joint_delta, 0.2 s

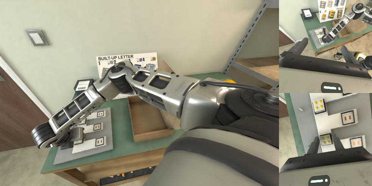R joints 82 5 -112 83 -120 77 118, 482 -16 37, 36 -21 -91, -49 -87 0, 44. L joints 59 48 -9 121 -77 98 0, 381 171 420, 33 -70 -64, -91 -42 0, 110. Torso joints 460. Base. Head -44 40. Camera 101 -59 523, 55 -53 -65, -70 -72 0

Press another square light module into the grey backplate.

R523509514525514520496500 L499500500500500500500500 B500500500
